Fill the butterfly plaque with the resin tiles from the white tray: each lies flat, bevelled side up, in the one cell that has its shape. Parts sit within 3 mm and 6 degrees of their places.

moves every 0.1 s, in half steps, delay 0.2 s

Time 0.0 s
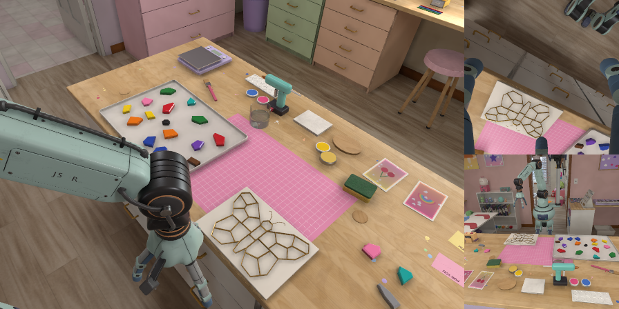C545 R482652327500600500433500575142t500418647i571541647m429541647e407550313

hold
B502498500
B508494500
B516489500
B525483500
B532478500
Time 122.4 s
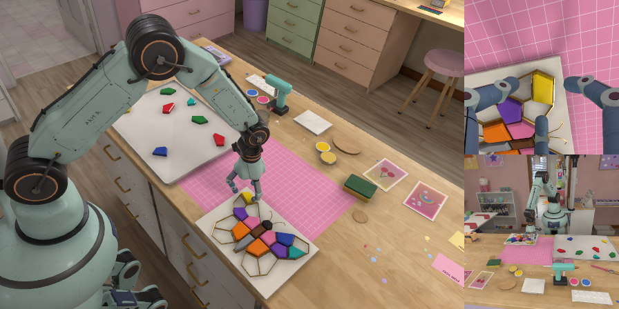C545 R520707422500600497600500502060t500462647i533519646m467519646e468579405

R430492603502432501500
R428494606502430501500
R427496608502430501500
R427496608502430501500
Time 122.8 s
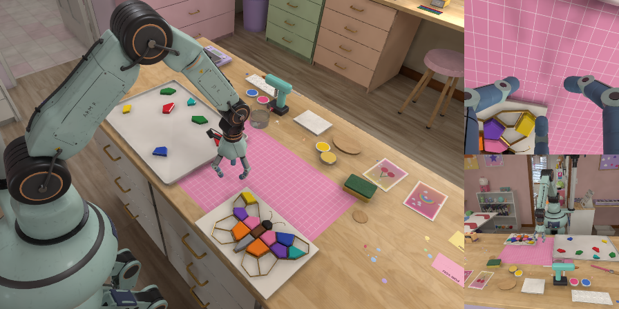C545 R506705442501600497589500546061t500462647i533519646m467519646e460576414

R428498606502430501500
R428500606502430501500
R428500606500430503500
R428502606500428503500
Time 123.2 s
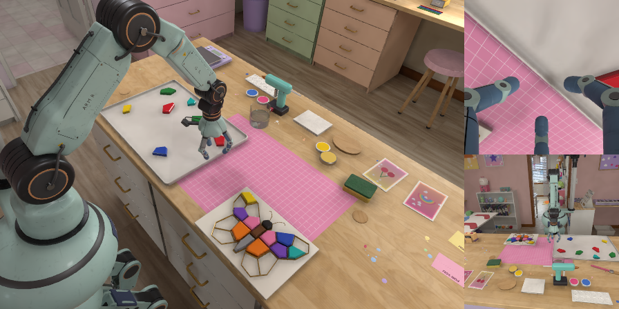C545 R490705465502600498552500585061t500462647i533519646m467519646e452576425

R427502608502428501500
R425504606502430501500
R427504608502430501500
R427506608500430503500
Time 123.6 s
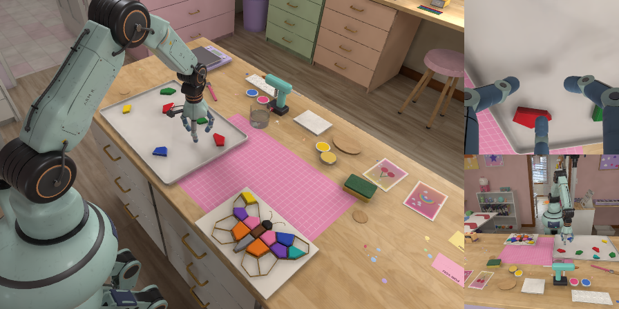C545 R476705486502600499507501600061t500462647i533519646m467519646e444580436

R428508606500430503500
R429510604502430501500
R428512606502428501500
R430512603502432501500
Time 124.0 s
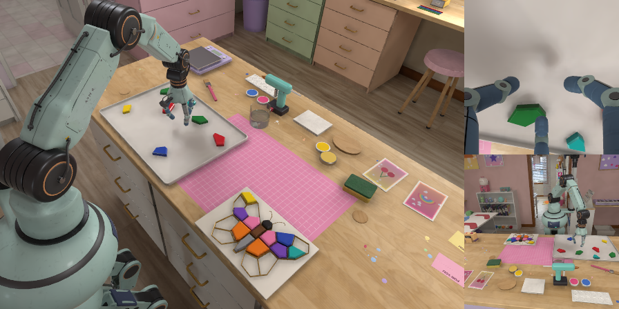C545 R458706512501600499449501586061t500462647i533519646m467519646e436588448

R434512595502438501500
R450512570502452501500
R468510548502466501500
R483506525502484501500
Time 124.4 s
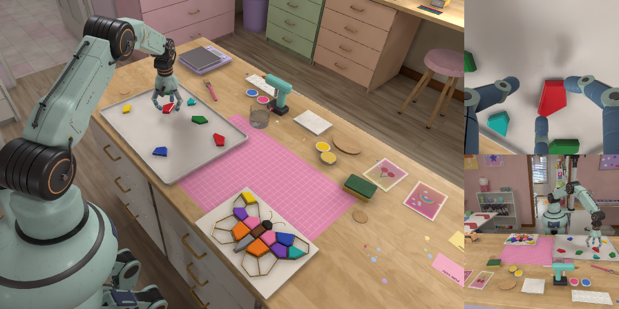C545 R443709533500600499414501551061t500462647i533519646m467519646e427602459

R495502509
hold
hold
R501514498t500505500i496498500m504498500
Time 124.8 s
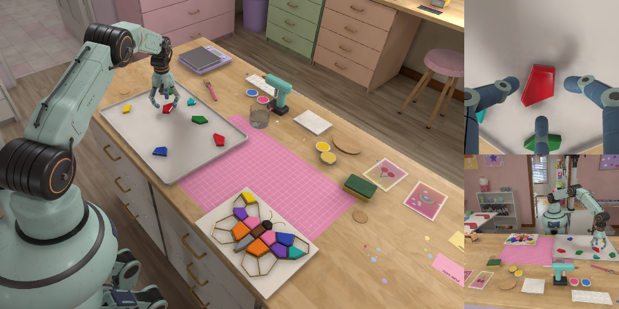C545 R439710538500600500409500542061t500462647i533519646m467519646e424609462

R501528498
R502530501t500505500i496498500m504498500
R502522501t500505500i496498500m504498500
R500512500t500505500i496498500m504498500
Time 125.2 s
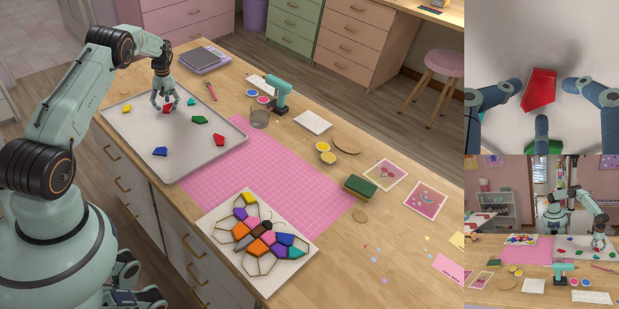C545 R440714538500600500409500542053t500466647i531517646m470518646e425611463

Rt500505500i496498500m504498500
Rt500505500i496498500m504498500
Rt500505500i496498500m504498500
Rt500501500i501500500m504498500
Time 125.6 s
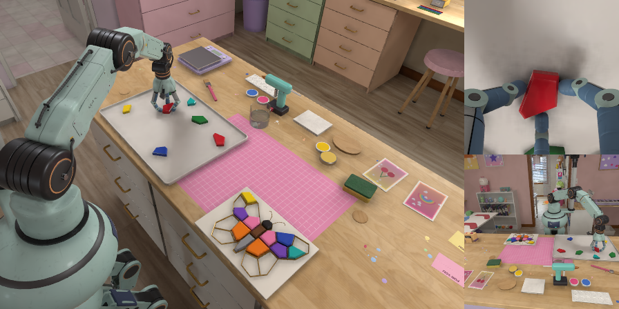C545 R440716538500600500409500542044t500471647i527515646m474515646e425613463

Rt500503499i498498499m502499499
Rt500506498i493495498m505496498
R500498500t500509497i488493496m509494496
R500484500t500510496m510493496
R501468498
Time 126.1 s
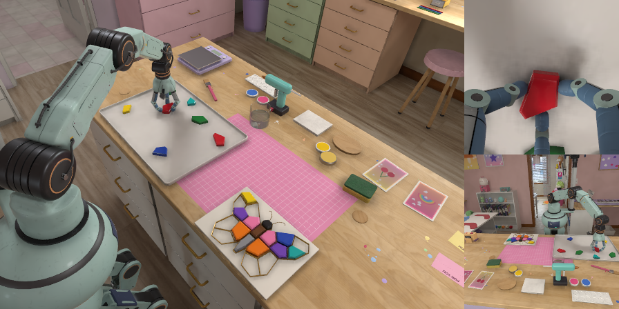C545 R440716538500600500409500542040t500473647i525515647m476514646e425613463

R506464489500508500500i490493496
R510472477500518500500i490492496
R520482455500536503500
R531488431502554504500
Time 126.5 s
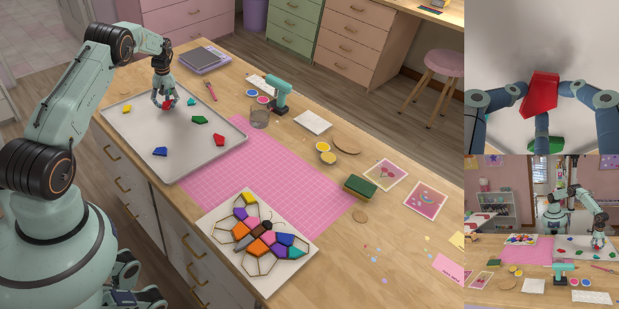C545 R440710536500600500411500546039t500474646i524515646m477514646e425608462

R540488412502568504500
R547488400502578504500
R548490393502584504500
R548492393502584504500
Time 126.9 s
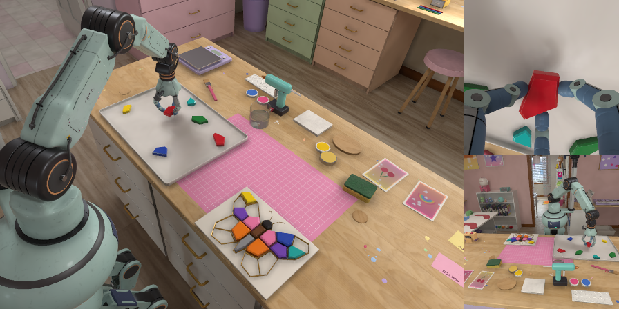C545 R448707520498600503439497579039t500473646i524515646m477514646e430595454

R548492393503584502500
R547492394503582502500
R548494393504582501500
R548496393504584501500
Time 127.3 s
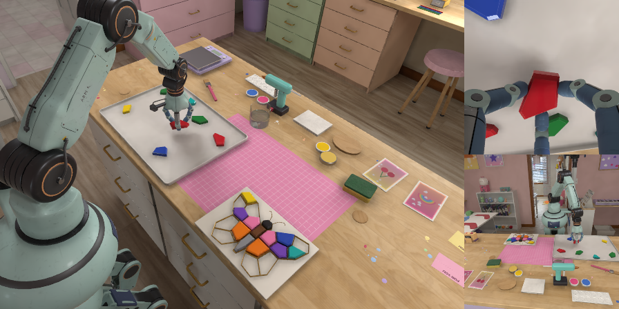C545 R458705497498600507499493600039t500473646i524515646m477514646e436580441

R547496394504584498500i491491496
R547496394504582498500
R545498396504582498500
R545498393502584497500
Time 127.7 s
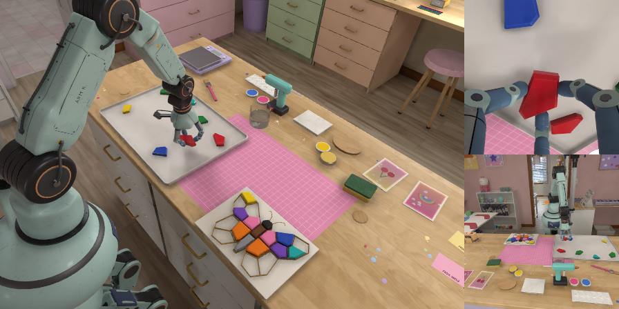C545 R469705474504599511558489580039t500473646i525515646m477514646e440571428

R547500394501584496500
R545500396501582496500
R547502394501584496500
R549502394499584494500
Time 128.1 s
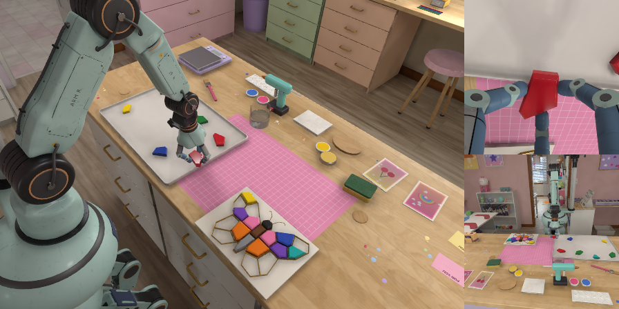C545 R480705450513599509594485529039t500473646i525514646m477514646e444566418

R550502397499584494500
R549502398498584493500
R550504397498584493500
R551504395495584494500
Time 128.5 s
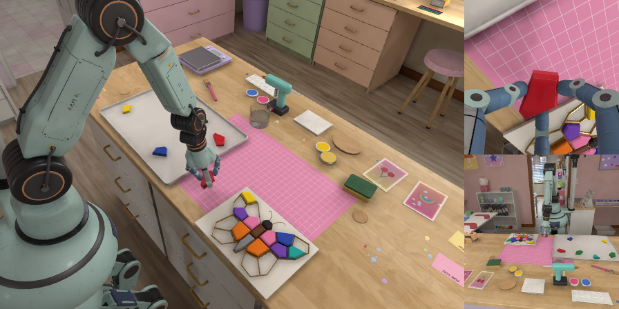C545 R490705427519598499593482467039t500473646i525514646m477514646e448565410

R550506400494580495500
R548506406494574495500
R535506429495556496500
R525506451497538498500
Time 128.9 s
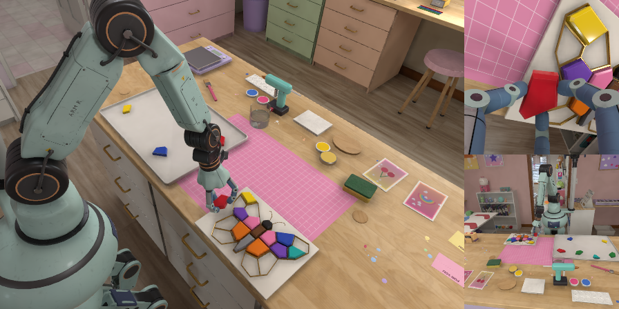C545 R500707404517597486556478420039t500473646i525514646m477514646e455567403

R514504475497520498500m508493497
hold
hold
hold
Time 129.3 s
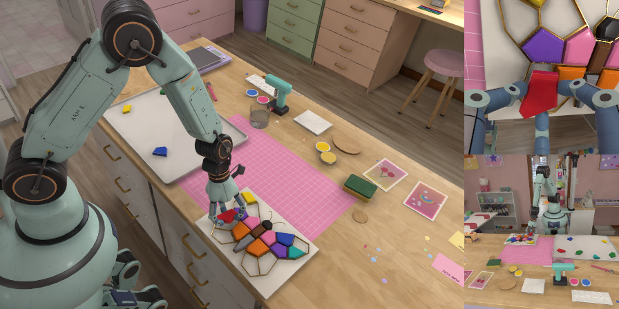C545 R505708395515597480534476409039t500473646i525514646m477514646e459569400

R503504500492502507500
R504510501487504513500
R505512504489502511500
R503512502492502507500
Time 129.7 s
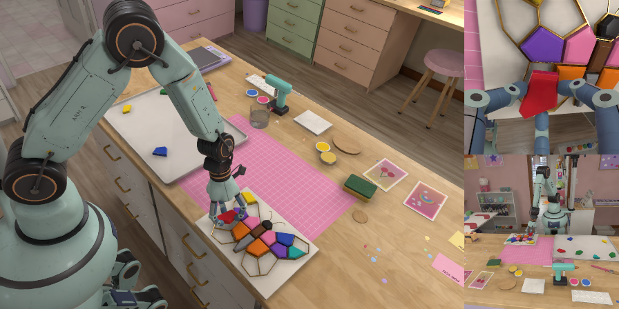C545 R505708395512596476534474410039t500473646i525514646m477514646e460570400

R502512501
R500510500499500502500
R500506500
hold
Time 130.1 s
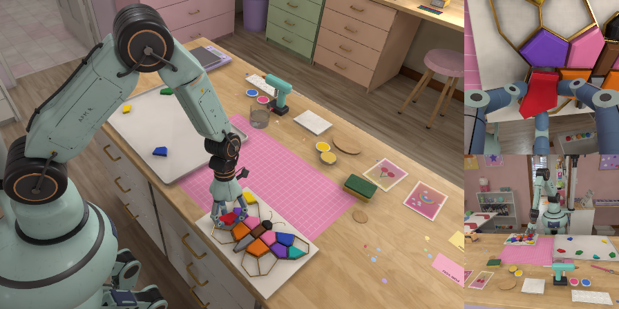C545 R505711395507596472534471410039t500473646i525514646m477514646e463574403

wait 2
R500502500t500505498i495496498m504496498
Rt500499500i499500500m501500500
R500500500t500498500i502501500m498501500
R500496500t500496500i504502500m496502500
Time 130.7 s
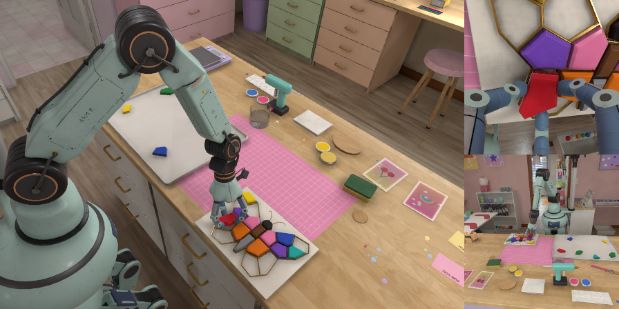C545 R505712395506596471534471411040t500472647i525514646m477513646e464575403

R500488500t500490500i509505500m491505500
R499482502m491505500
R493480509500498500500t500494500i505503500m494504500
R484482521502494501500i501501500
